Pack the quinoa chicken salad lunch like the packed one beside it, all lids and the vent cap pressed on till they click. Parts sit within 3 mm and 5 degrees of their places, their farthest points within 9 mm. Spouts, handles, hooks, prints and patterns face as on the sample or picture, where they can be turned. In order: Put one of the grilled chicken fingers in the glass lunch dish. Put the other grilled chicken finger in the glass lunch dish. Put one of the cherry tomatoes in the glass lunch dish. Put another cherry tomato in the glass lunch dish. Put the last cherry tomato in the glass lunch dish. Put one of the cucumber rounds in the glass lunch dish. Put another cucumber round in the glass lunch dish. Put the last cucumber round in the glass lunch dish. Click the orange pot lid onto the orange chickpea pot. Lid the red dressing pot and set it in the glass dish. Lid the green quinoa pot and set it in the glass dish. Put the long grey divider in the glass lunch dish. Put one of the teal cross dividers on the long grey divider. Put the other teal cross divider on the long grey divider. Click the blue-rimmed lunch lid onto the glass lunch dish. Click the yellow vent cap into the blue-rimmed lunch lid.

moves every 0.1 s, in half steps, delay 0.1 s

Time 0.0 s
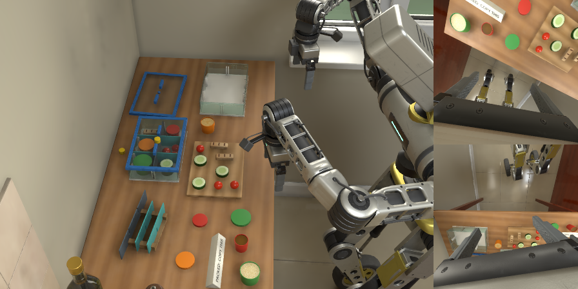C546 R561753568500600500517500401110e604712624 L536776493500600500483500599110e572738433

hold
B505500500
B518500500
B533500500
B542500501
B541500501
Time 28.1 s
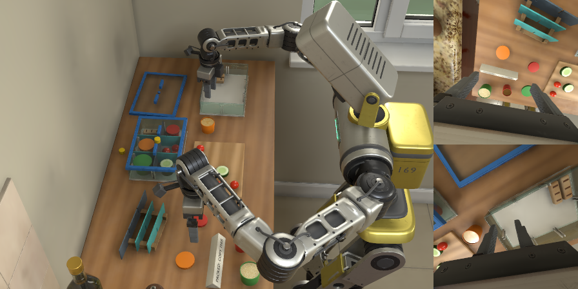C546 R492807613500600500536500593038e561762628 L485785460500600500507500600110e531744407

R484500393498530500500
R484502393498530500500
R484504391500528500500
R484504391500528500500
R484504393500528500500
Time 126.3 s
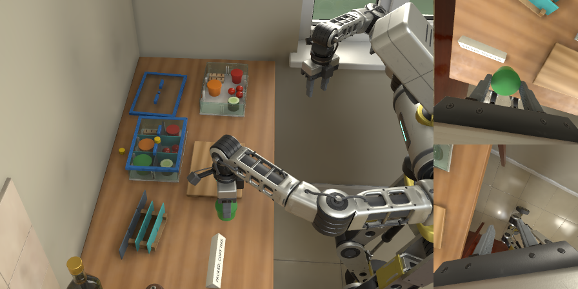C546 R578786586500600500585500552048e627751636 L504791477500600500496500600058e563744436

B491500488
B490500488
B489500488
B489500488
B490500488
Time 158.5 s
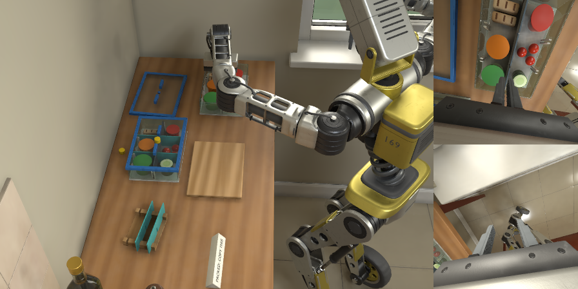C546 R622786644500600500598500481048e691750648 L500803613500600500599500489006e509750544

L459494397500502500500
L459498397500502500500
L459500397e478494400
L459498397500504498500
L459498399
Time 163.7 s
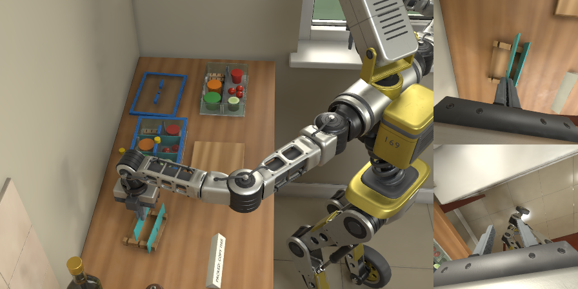C546 R622786644500600500598500481048e691751648 L446803478500600500597501478002e515752458

L536482582500472498500
L542482597500468500500
L545482602500464500500
Re500502500 L546482604500464498500e484492520
L546482604502464500500e480492529
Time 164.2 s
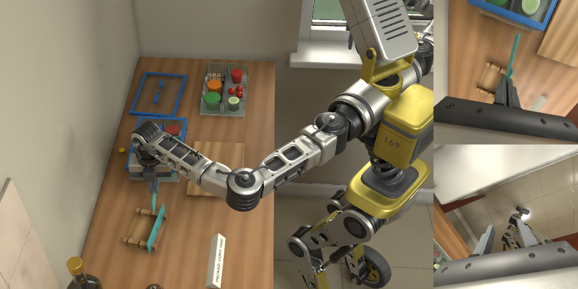C546 R622786644500600500598500481048e691751648 L453798497499600499600501499002e514752459

L546486604502464500500e477494534
L545490602500464500500e477494541
L546494604500464500500e472492548
Re502496500 L546496604502464500500e474492554
L546500604501464498500
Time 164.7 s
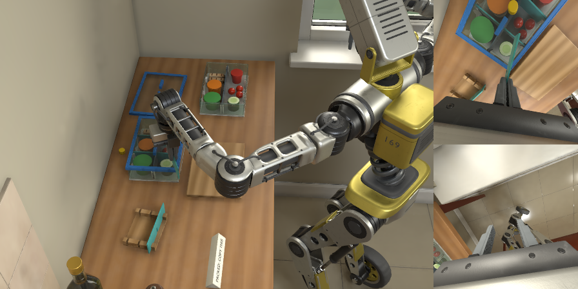C546 R622786644500600500598500481048e690751648 L467795527499600499594501535002e508749469

L545502602501466498500
L541504593500470500500
L537502584500474502500
L537504584502470500500
L540506589502466500500e486494569
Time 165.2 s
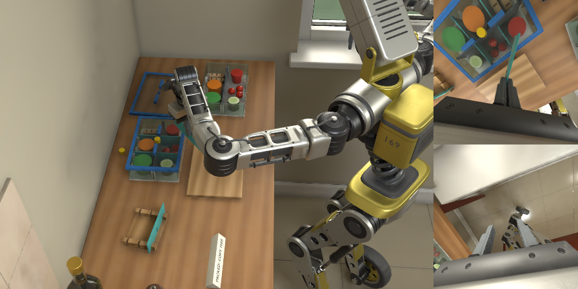C546 R622786644500600500598500481048e691751648 L477795551500600499581500558002e501749485

L542508597500464500500e488494579
L543508603500464500500e492496588
L546510604500464500500e498496595
L546510604500464500500
L546508604500464502500
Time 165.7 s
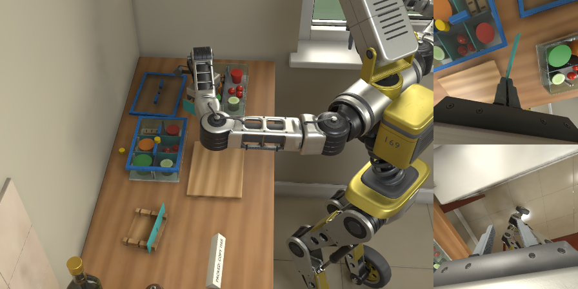C546 R622786644500600500598500481048e691751648 L489797579500600499557500582002e498747508

L545510602502464501500
L545510602502466500500
L545510602502466500500
L544508598500468500500e543496594
L538506588500470502500
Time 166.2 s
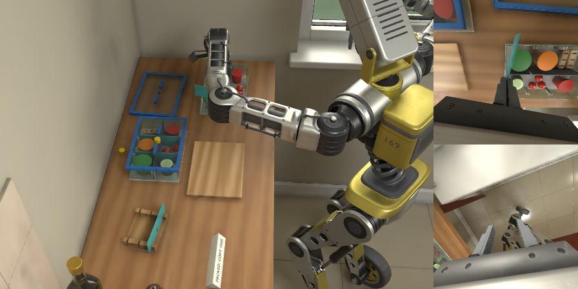C546 R622786644500600500598500481048e691751648 L500799604501600499531500595002e504749535

L528504563500478502500
L518504539502486500500
L506502517502494500500
hold
hold
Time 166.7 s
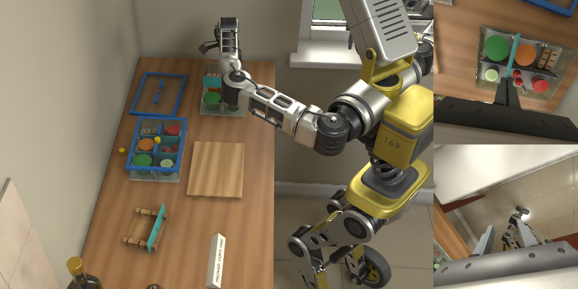C546 R622786644500600500598500481048e691751648 L508801621500600500510500599002e513748549

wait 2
L498502500
L498506500
L498510500
L500512498
L500512498
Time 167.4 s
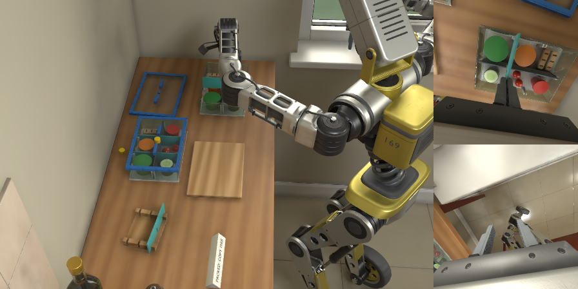C546 R622786644500600500598500481048e691751648 L507802621500600500510500599002e512749549

L500512500
L500512500
L500512500
L500512500
L500512500
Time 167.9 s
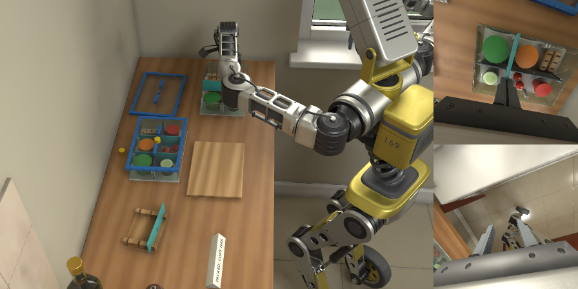C546 R622786644500600500598500481048e691751648 L507805621500600500510500599002e512751549

L500512500
L500510500
L500510500
L500512500
L500512500
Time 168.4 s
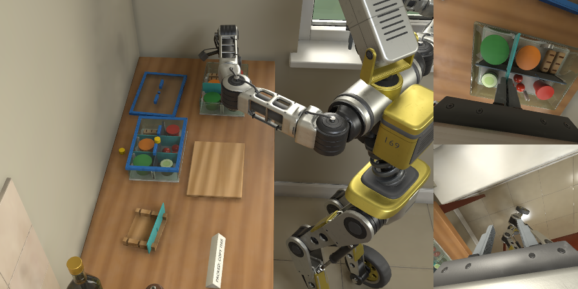C546 R622786644500600500598500481048e691751648 L507808621500600500510500599002e512752549

L500512500
L500512500
L500512500
L500510500
L500512500
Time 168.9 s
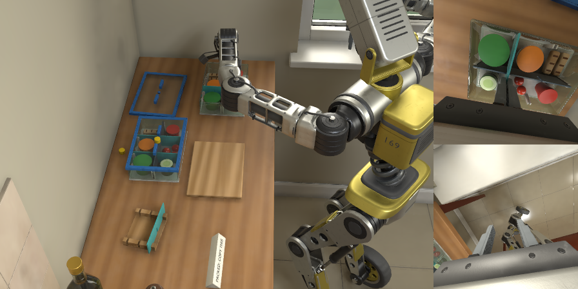C546 R622786644500600500598500481048e691751648 L507812621500600500510500599002e512754549

L500512500
L500512500
L500510500
L500512500
L500510500
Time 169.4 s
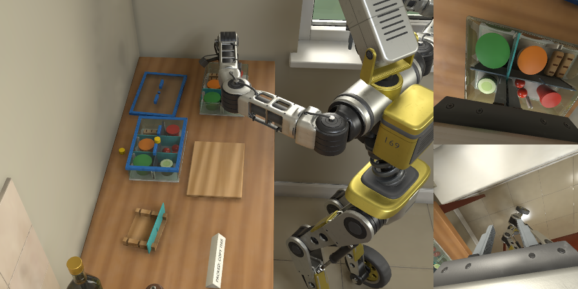C546 R622786644500600500598500481048e691751648 L507815621500600500510500599002e512756549

L500506500
hold
hold
L500504500500500500510
L500504500500500500507
hold
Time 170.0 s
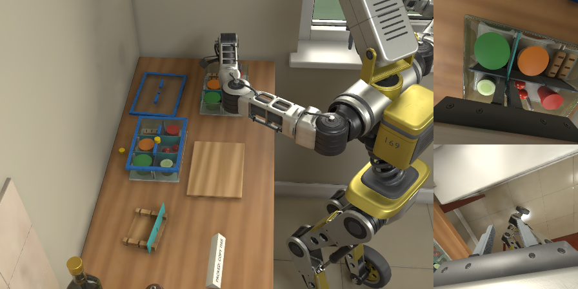C546 R622786644500600500598500481048e691751648 L507816621500600500510500599009e512756549

hold
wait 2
L500486500
L500468500
Re500498500 L501440498e498464499
L504422493e494454493
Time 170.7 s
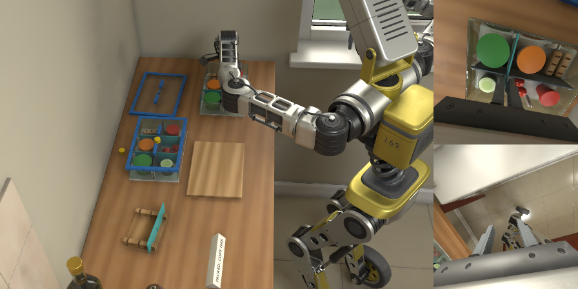C546 R622786644500600500598500481048e691751648 L507812621500600500510500599007e512755549

L519436467e478464468
L533466441
L532488443
L520496462
L510500483
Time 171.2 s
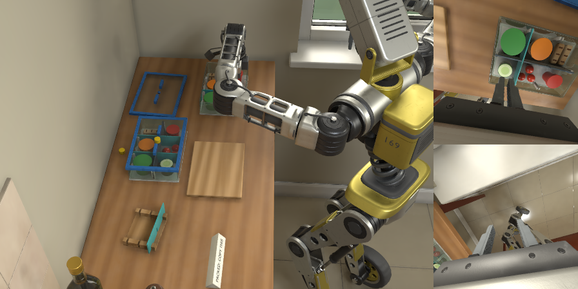C546 R622785644500600500598500481048e691751648 L513800611500600500511500599007e507748540

hold
hold
hold
B500500505
B500500519
L500500498 B500500537
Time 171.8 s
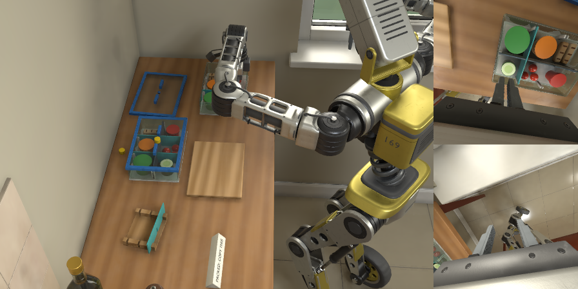C546 R622786644500600500598500481048e690751648 L514800610500600500510500599007e506748537

R498500499 L497500497 B500500550
B500500552
R498500500 B500500543
B500500525
R502500501
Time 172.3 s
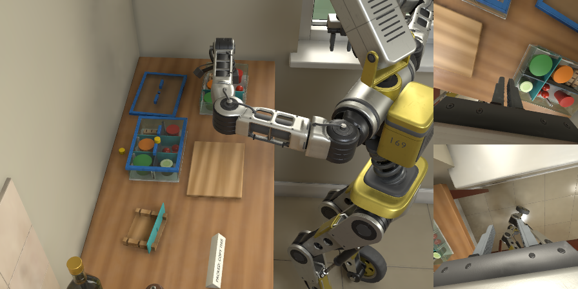C546 R604786642500600500600500497048e671751658 L503800591500600500494500600007e507748519

R504500501 L503500503
hold
hold
hold
hold
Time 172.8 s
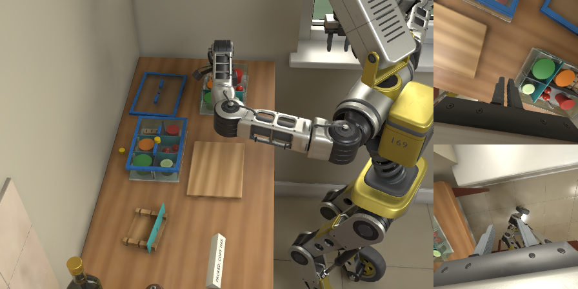C546 R603786642500600500600500499048e670751658 L503800590500600500493500600007e507748518

L495500489500496500512
L488502474500492500500
L478502450500484500500
L469502429500476500500
L460504413500470500500
L459506405500468500500
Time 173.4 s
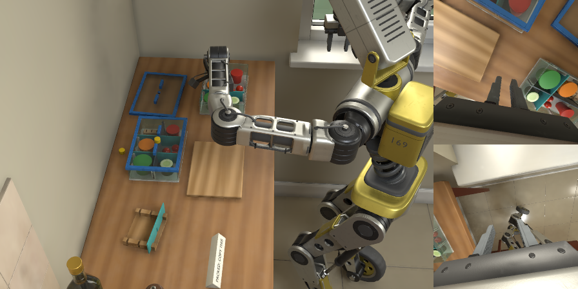C546 R603786642500600500600500499048e670751658 L498801580500600500482500598019e505749508

L458504401500466500500e500498405
L455504400500466500500e505496410
L455504400500466498500
L455506400498466499500
L456504402498466500500
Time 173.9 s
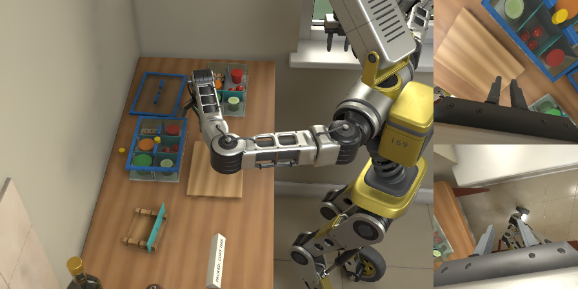C546 R603785642500600500600500499048e670751658 L487802554500600501453499588019e506749484

L456504402500466500500
L456504402500466500500
L456504402500466500500
L456504402498468500500
L455504400498468500500e527498450
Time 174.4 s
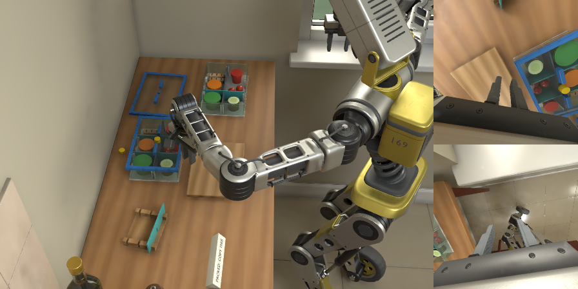C546 R603786642500600500600500499048e670751658 L477803530500600500430500571019e512751465

L456506402500466500500e529496456
L456506402500466500500
L456504402500466500500
L458502401498468500500
L460504409498470500500
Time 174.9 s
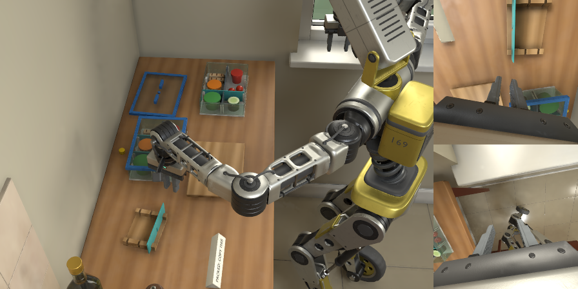C546 R603786642500600500600500499048e670751658 L464804501500600500410500543019e518751454

L464504420500472500500
L474504443500480500500
L483502465500488502500
L492500485
L499500494498498500500
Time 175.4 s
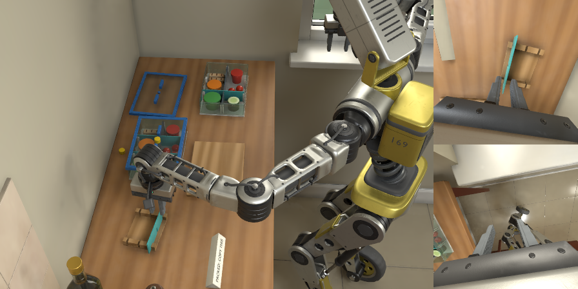C546 R603786642500600500600500499048e670751658 L456805483500600500403500523019e520752451

hold
hold
L498508500
L497520503500502500500
L496536501
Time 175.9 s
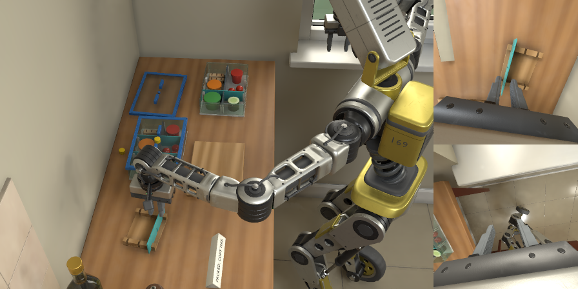C546 R603786642500600500600500499048e670751658 L455806482500600500403500523019e520752451

L498544500
L500540500
L500528502
L500516500
L500506500
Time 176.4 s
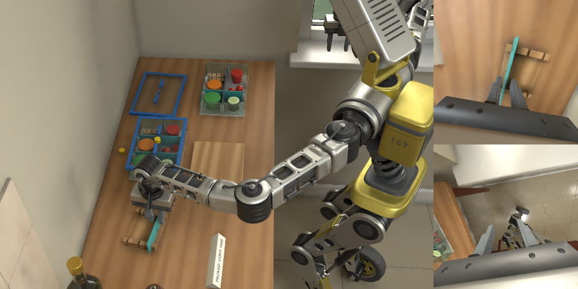C546 R603786642500600500600500499048e670751658 L455815482500600500403500523019e520754452

L500502500
L500500500500500500480
hold
hold
hold
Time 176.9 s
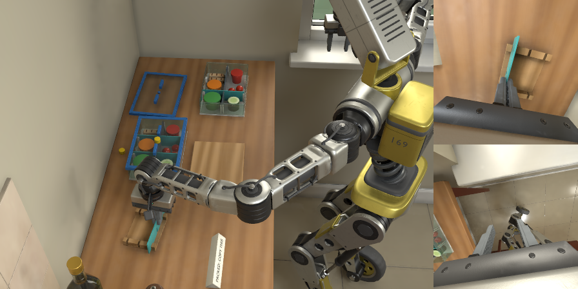C546 R603786642500600500600500499048e670751658 L455816482500600500403500523002e520754452

hold
hold
R490500494 L500488500
R478500485 L500472502
R458500471 L501444504
R439500459 L505424511
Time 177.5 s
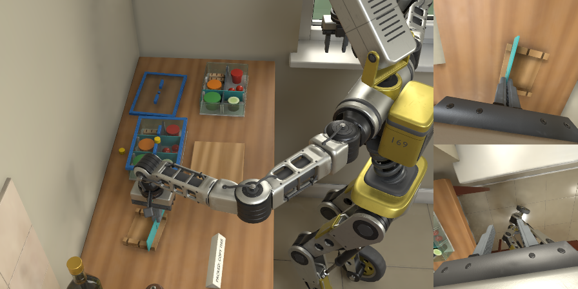C546 R601786641500600500600500499048e667751659 L455813482500600500403500523002e520754452

R424500448 L519424537500504500500
R414500443 L535438568500508500500
R411500439 L543450586500510500500
R411502439 L545458592501508498500
R411502439e398456486 L548472595501508498500e484482527
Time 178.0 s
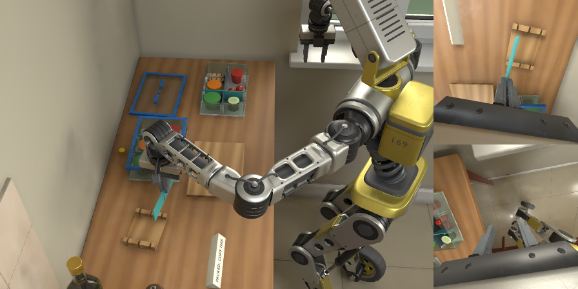C546 R578786626501600500600499499048e638752664 L462795497499600500404499529002e519751453

R412500441e404448478 L549482599500510500500e480480529
R412498443e402470470 L551492599500510500500e479488534
R412500441 L551500599502510500500
R412500441 L551506599502510500500
R414500441 L551504599500510500500
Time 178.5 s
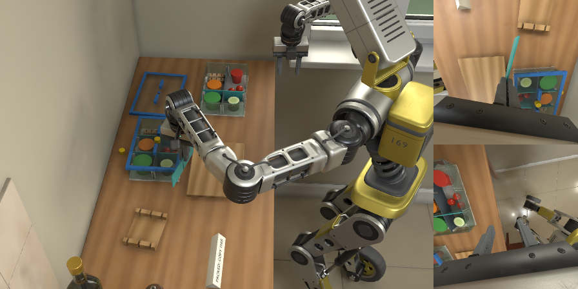C546 R555786610501600500600499499048e610745657 L475792524499600500407499537002e514747461

R419500445 L551502599500510500500
R429500453 L549502599500508500500e475494568
R448500465 L547502592501508498500e481490564
R468500479 L542502582501508498500
R486500491 L531502560500506500500
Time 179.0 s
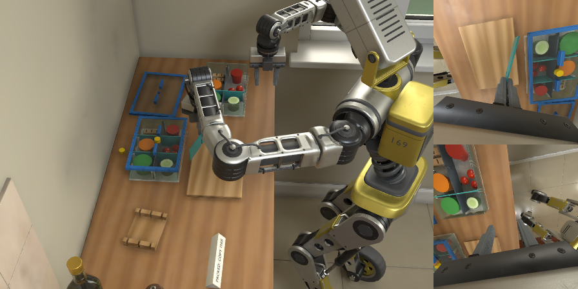C546 R537786597501600500600499499048e591744644 L488793549500600500410500544002e507746478

L519500537
L508500515
L501500504
hold
hold
B504500500
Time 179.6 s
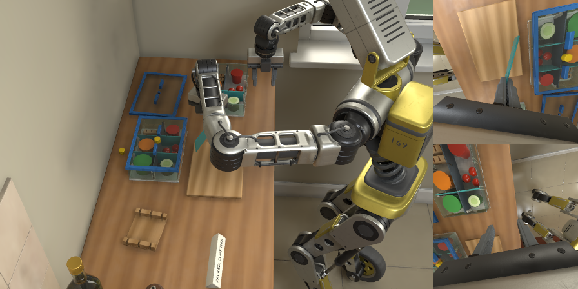C546 R536786597500600500600500499048e590744643 L492793556500600500411500546002e505746486

B516500500
B532500500
B546500501
B551500501
B547500501
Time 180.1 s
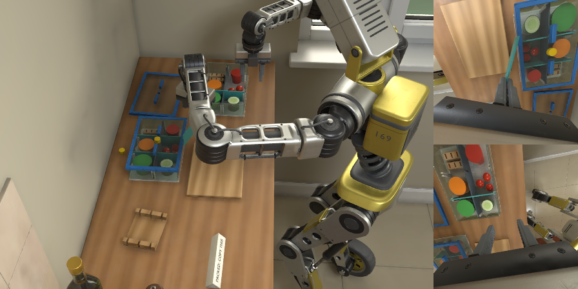C546 R524786605500600500600500499048e580744650 L480793564500600500411500546002e496746492

B536500500
B519500500
B505500496
B497500486
B496500471
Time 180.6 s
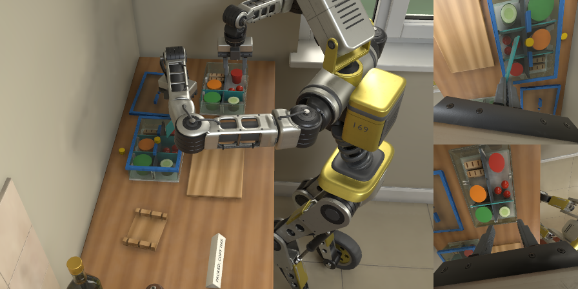C546 R514786612500600500600500498048e567744659 L469793572500600500411500547002e482746501

R501502504 L501500504500502500500 B497500456
B497500444
L501500504 B497500435
B496500428
B496501425
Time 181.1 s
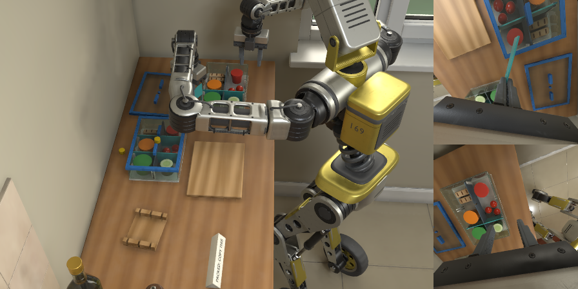C546 R526786625500600500598500482048e587744661 L476793592500600500421500561002e477746520

B496501426
B497501431
R500500500 B497500438
B497500447
B498500459
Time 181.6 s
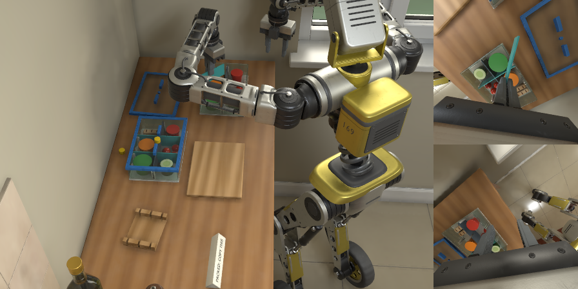C546 R549786639500600500590500457048e617744659 L492793621500600500439500579002e475746551

B498500473
R498500499 L498500499 B499500488
R498500499 L497500497
hold
hold
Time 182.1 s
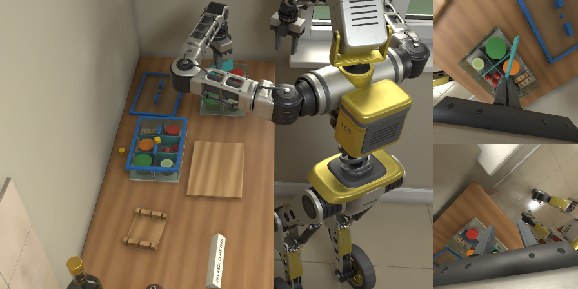C546 R558786642500600500586500449048e627744656 L499793629500600500446500584002e476746561

hold
R507500496 L502502501500504500500
R516500488 L503504505500508500500
R532500478 L508506508500516500500
R544498471 L511510512500524500500
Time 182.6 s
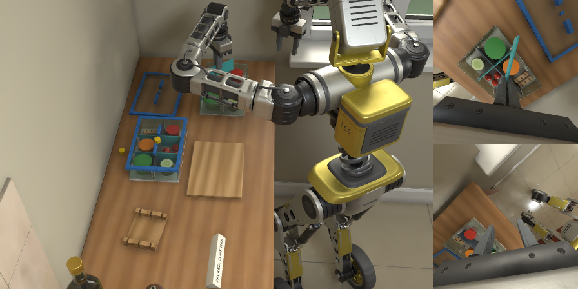C546 R560786641500600500586500449048e628744657 L499793630500600500450500587002e476746562

R552498467e543492506 L514512517500530500500
R550498467500498500500e542476502 L517514519500534500500
R537500475e531480501 L519514518500534500500
R523500484e516492500 L519516518500534500500
L517516519500536500500
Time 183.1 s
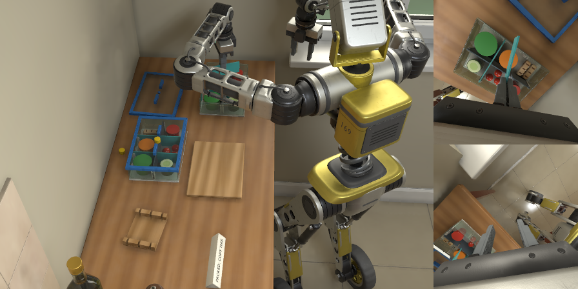C546 R571786633500600501587500450048e638741658 L503797634500600500477500597002e478748566

R501500498 L517516519500536500500
L514512517502532500500
L514510515502526500500
R500500500 L511508510500518500500
L505506505500512500500
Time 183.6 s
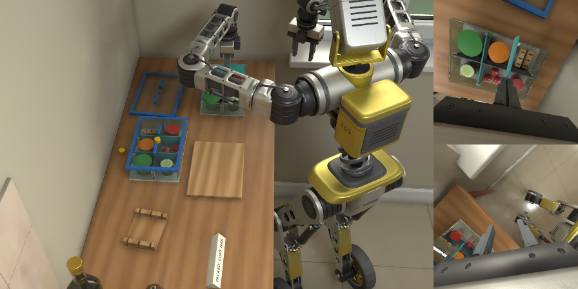C546 R572786633500600500587500450048e639741658 L507800639500600500505500600002e480749571

L502502501500506500500
hold
L500500500
hold
L500500502
L503500503500502500500
L506500507
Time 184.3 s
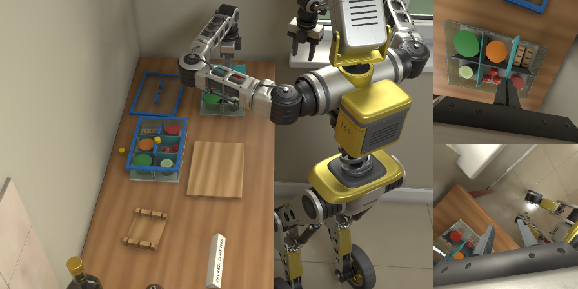C546 R572786633500600500587500450048e639741658 L508801639500600500509500600002e480750572

hold
hold
hold
hold
L502502500
L502504500
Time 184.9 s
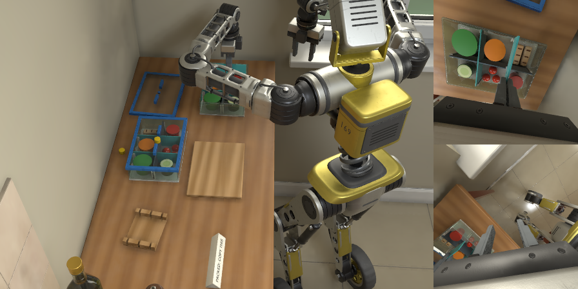C546 R572786633500600500587500450048e639741658 L508801640500600500510500600002e481750573

L500508498
L500510498
L500510500
L500510500
L498512500
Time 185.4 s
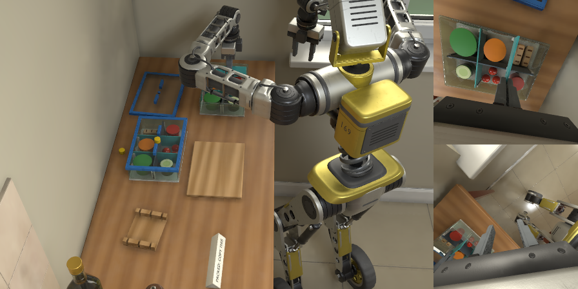C546 R572786633500600500587500450048e639741658 L509803640500600500510500600002e481751573

L498512500
L500510500
L502510500
L500512500
L500512500
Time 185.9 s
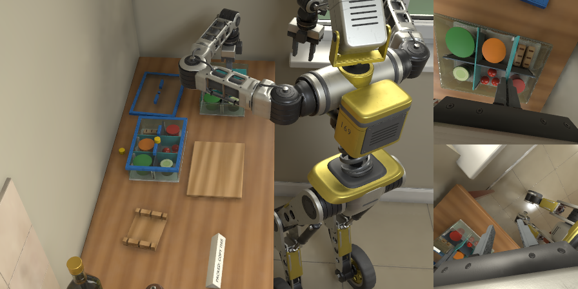C546 R572786633500600500587500450048e639741658 L509806640500600500510500600002e481752573

L500510500
L500510500
L500510500
L500510500e500496502
L500512500
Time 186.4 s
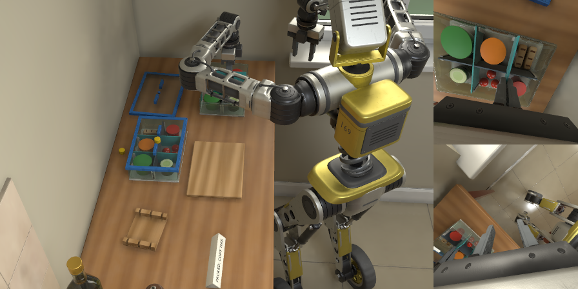C546 R572786633500600500587500450048e639741658 L509809640500600500510500599002e481754573

L500510500
L500510500
L500510500
L500512500
L500512500
